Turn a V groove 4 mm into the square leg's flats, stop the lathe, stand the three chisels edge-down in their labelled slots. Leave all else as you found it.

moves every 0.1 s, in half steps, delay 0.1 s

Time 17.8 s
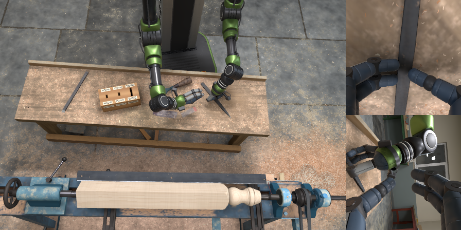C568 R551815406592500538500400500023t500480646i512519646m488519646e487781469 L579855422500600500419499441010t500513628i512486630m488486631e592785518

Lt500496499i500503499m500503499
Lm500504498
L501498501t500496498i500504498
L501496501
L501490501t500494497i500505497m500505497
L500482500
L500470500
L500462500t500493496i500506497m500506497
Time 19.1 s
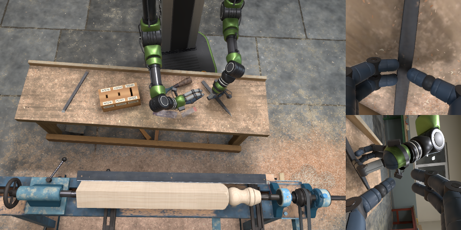C568 R551815406592500538500400500023t500480646i512519646m488519646e487781469 L579849422500600500419500441010t500513629i512486631m488486631e592785518

hold
L499492501
L499466501
L500434500
L503410497500498500500
R505500503 L510400491
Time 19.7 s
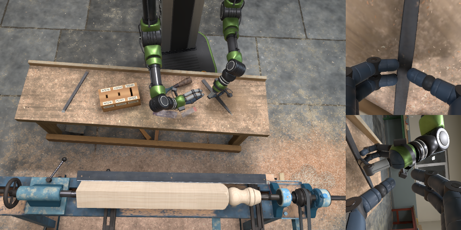C568 R551815406592500538500400500023t500480646i512519646m488519646e487781469 L579842422500600499419499441010t500513629i512486631m488486631e592785519

R536510516 L524402473501492499500
R572520530 L538406456501488499500
R595526541 L551412439500484500500
R602526543 L556420434500484500500
R592520541 L546442449500488500500
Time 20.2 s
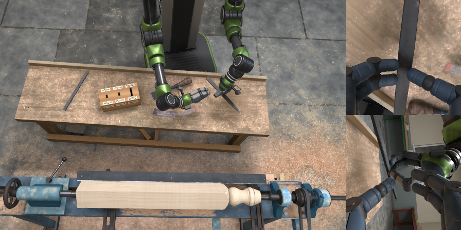C568 R565819412592500539500400500023t500480646i512519646m488519646e490782471 L587823412500600500425499434010t500513629i512486631m488486631e592784510

R583512536 L529464469
R574506533
R566500530
R548500521
hold
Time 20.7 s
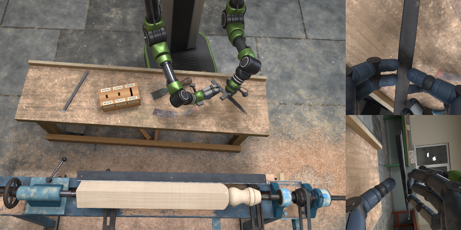C568 R578820417592500538500400500023t500480646i512519646m488519646e493782473 L590820409500600500426500433010t500513629i512486631m488486631e593784505

hold
hold
hold
Rt500505500i500496500m500496500
R499498501
Rt500506500i500495500m500495500
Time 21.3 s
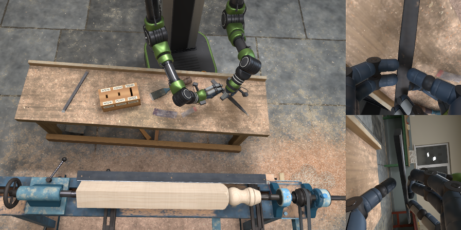C568 R579821418592500538500400500015t500484646i512516646m488516646e493782473 L590820409500600500426500433010t500513629i512486631m488486631e593784505

Rt500506500i500495500m500495500
Rt500506500i500495500m500495500
Rt500506500i500495500m500495500
Rt500506500i500495500m500495500
Rt500501500i500499500m500498500
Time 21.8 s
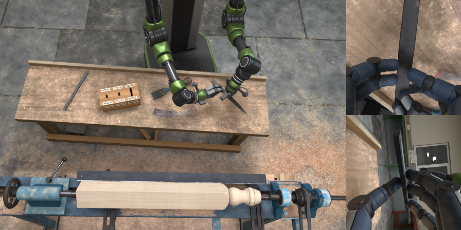C568 R579821418592500538500400500003t500491647i512511647m488511647e493782473 L590820409500600500426500433010t500513629i512486631m488486631e593784505

Rt500511494i500492496m500492496
Rt500521487i500484492m500484492
Rt500528482i500478489m500478489
Rt500526483m500479489
hold
Rt500525484i500478489
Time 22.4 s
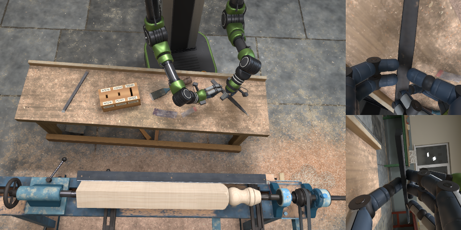C568 R579821418592500538500400500000t500493644i512510646m488510646e493782473 L589820409500600500426500433010t500513629i512486631m488486631e593784505

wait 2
Lt500495497i500504498m500504498
Lt500499500i500501500m500501500
Lt500502500i500498500m500498500
Lt500503500i500497500m500497500
Rt500524486i500476488m500479489 L499500501t500510501i500490500m500490500
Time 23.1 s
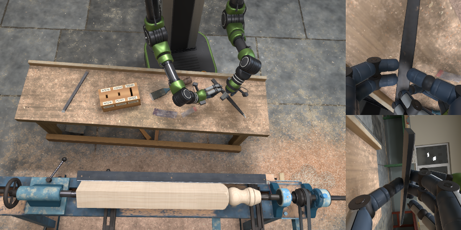C568 R579821418592500538500400499000t500494644i512511647m488510646e493782473 L590820409500600500426500433015t500515629i512484631m488484631e593784505

Lt500518501i500483500m500483500
Lt500524511i500477510m500477510
Lt500524515i500474515m500479514
Lt500524512i500474512m500474512
Lt500524506i500479505m500478506
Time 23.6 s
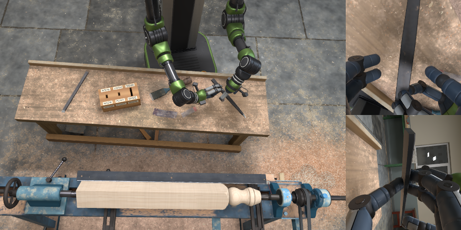C568 R579821418592500538500400499000t500494644i512511647m488510646e493782473 L589820409500600500426500433085t500551644i512448646m488449646e593784505

Lt500528502i500475501m500473502
Lt500519501i500482501
Lt500511500i500489500m500489500
hold
Rt500523487i500475487
hold
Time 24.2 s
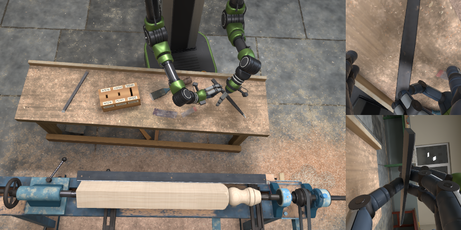C568 R579821418592500538500400499000t500494644i512511647m488509646e493782473 L589820409500600500426500433126t500575646i512426646m488426647e593784505

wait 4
L500492500
L500482500
L500462500
L500440503
L500416503
L499394501
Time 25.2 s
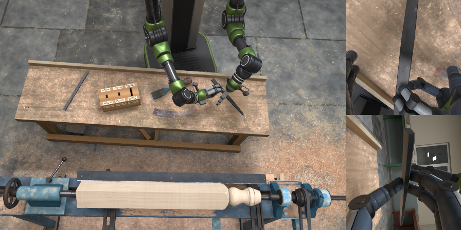C568 R579821418592500538500400499000t500494644i512511647m488509646e493782473 L589815409500600500426500433126t500575646i512426646m488426647e593784503

R492486488500504500500 L501392480497502497500
R478462463500508500500t500522488i500475486m500478489 L503406444489504494500
R463440440500514500500 L509426407482508489500
R454424423497516500500 L510438384477510486500
R450420419499518499500 L510442376474512483500
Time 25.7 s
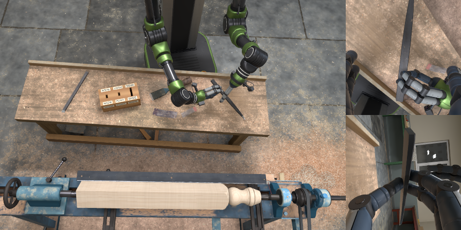C568 R576815412594500534500400499000t500493644i512511646m488509646e492782472 L590797401503600494424499435126t500575646i512426646m488426647e594781490

R448418417499518499500 L512444375474512483500
R448418417499518499500 L512444375474514483500
R450418416499518499500 L512444375474514483500
R450418416500518500500 L512444372471514483500
R450418416500518500500 L512444372471512483500
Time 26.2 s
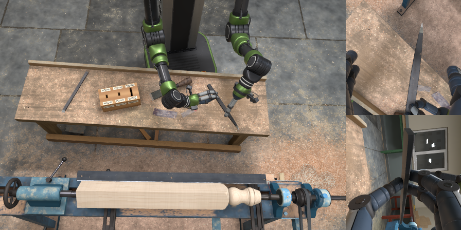C568 R567800396597500523500400500000t500493644i512511646m488509646e491780466 L593787376513597478419498442126t500575646i512426646m488426647e595773473

R458430431500516500500 L511444373471512483500
R472452456 L512446375473512484500
L512446375473512484500
R495490494499502499500 L512446375473512484500
L512444375471512483500
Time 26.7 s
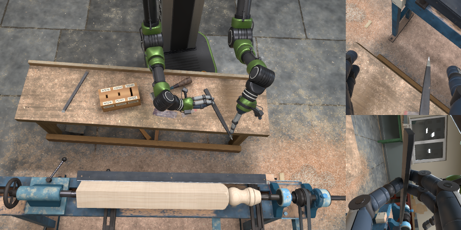C568 R560790385599501514501400499000t500493644i512511646m488509646e490779461 L596776348521588458414497450126t500575646i512426646m488426647e595764458

L513446373471514483500
L513446373471514483500
L513446373473514484500
L511454394477510486500
Rt500522488i500474485m500478488 L509468431
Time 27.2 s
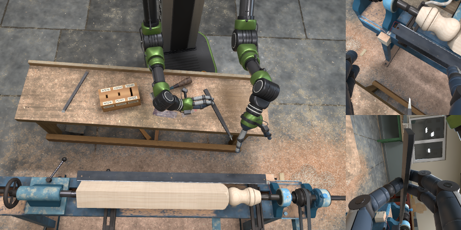C568 R560790384599500514500400500000t500493644i512511646m488509646e490779461 L599766323526577442409499458126t500575646i512426646m488426647e595750445

hold
L502492490496502498500
hold
hold
hold
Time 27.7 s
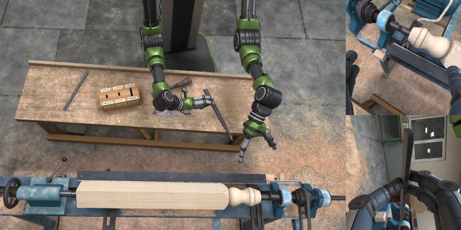C568 R560790385599500514500400500000t500493644i512510646m488509646e490779462 L599763319527574439409500459126t500575646i512426646m488426647e596748443

B501500496
B505499486
B511498471
B516497455
B521495442
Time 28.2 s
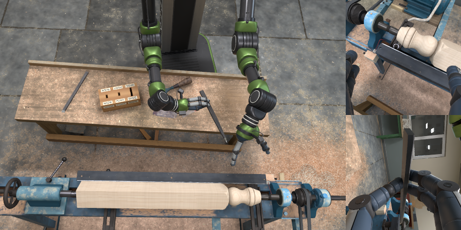C568 R550790379600500507500400500000t500493644i512510646m488509646e485779461 L584763311522574437406499466126t500575646i512426646m488426647e590747434

B524494433
B526494427
B527494424
B526494426
B524494432
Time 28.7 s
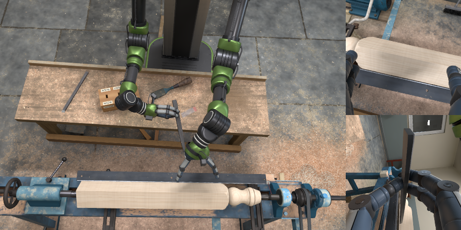C568 R511790366598500481500400500000t500493644i512510646m488509646e469779462 L527764291506574433400500491126t500575646i512426646m488426647e563748410

B521495440
B517496452
B512497467
B506499483
Rt500521489
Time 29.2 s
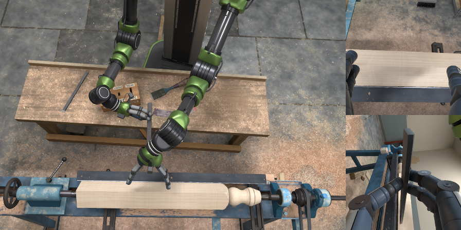C568 R486790364594500467500400500000t500493644i512510646m488509646e460779465 L491764287496574433400500506126t500575646i512426647m488426647e545748399

hold
hold
hold
hold
hold
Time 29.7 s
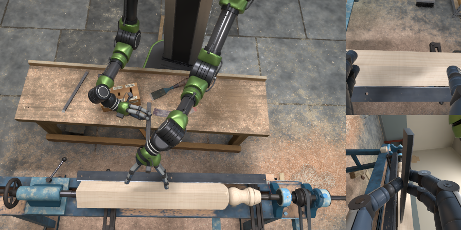C568 R487790364594500467500400500000t500493644i512510646m488509646e460779465 L491764287496574433400500506126t500575646i512426647m488426647e545748399

hold
R500502473
R498508446
R496514423
R496518423499502501500
R497524439
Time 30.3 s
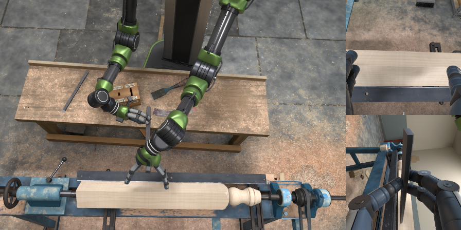C568 R487792356594500467500400500000t500493644i512510646m488509646e458775456 L491764287496574433400500506126t500575646i512426646m488426647e545748399

R498530459
R499536477
R501538489
R500536494
R500532497
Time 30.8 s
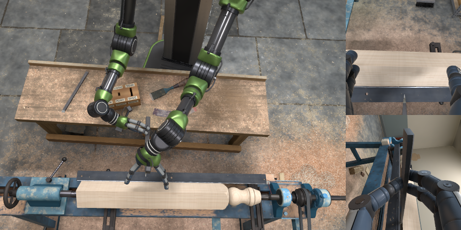C568 R486798349594500466500400500000t500493644i512510646m488509646e457772450 L491764287496574433400500506126t500575646i512426647m488426647e545748399

R500526500
R500522500
hold
hold
hold
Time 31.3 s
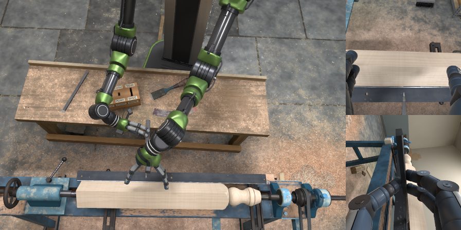C568 R486803348594500466500400500000t500492645i512509646m488509646e457771450 L491764287496574433400500506126t500575646i512426647m488426647e545748399

hold
hold
L537518521500496500500
L573538540497492500500
L605558559497488500500
L618564567497488500500
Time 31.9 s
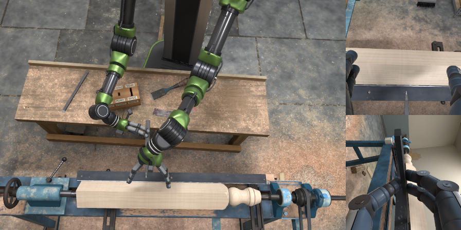C568 R486803348594500466500400500000t500492645i512509646m488509646e457771450 L499768292498574433400500503126t500575646i512426647m488426647e550755404

L622566568497486500500
R501498501 L619566568496486498500
L621566567496486498500
L619566568496486498500
Rm500477487 L622568568497486497500
